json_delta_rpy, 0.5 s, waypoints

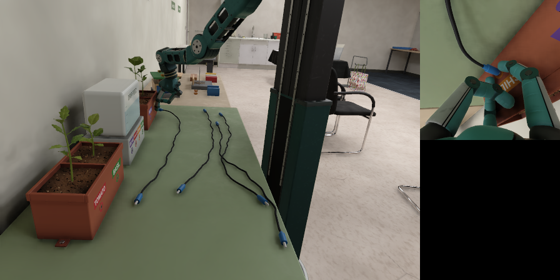R 312 -462 46, 37 -12 -92, 90 -19 39, 30, tips 0 29 104, 21 12 155, -15 8 151. Base. Camera 569 895 434, -33 -87 -37, -94 34 5

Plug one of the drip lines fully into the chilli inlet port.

{"arm": {"position": {"x": -1.0, "y": 0.8, "z": 0.3}, "grip": 0.31, "thumb": {"thumb_x": 0.0, "thumb_y": 1.0, "thumb_z": 2.2}, "index": {"index_x": 2.0, "index_y": 1.0, "index_z": -2.0}, "middle": {"middle_x": -18.8, "middle_y": 11.4, "middle_z": 3.4}}, "base": {"forward": -0.1, "left": 0.0, "turn_left": 0.0}}
